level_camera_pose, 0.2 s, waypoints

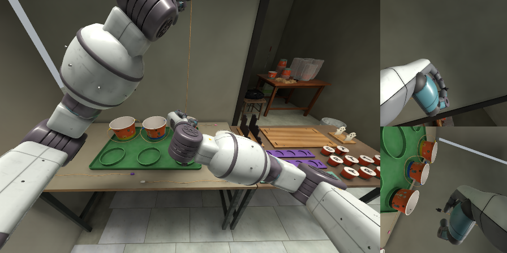R -7 306 510, 49 25 83, -84 -12 53, 9, tips 24 37 133, 26 80 135, 8 54 93. L 7 -110 557, 74 -25 62, 61 -12 -78, 0, tips 26 -45 133, 28 -69 135, 9 -56 79. Base. Head 0 35. Camera 1415, 0 57 82, 100 0 0
R498577378549525583416488553009t500500500i500500500m500500500 L502473389574475562561488422000t500500500i500500500m500500500 B500500500 E500500

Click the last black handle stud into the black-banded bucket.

R498577378549525583416488553010 Lt501492497i501507496m500500499
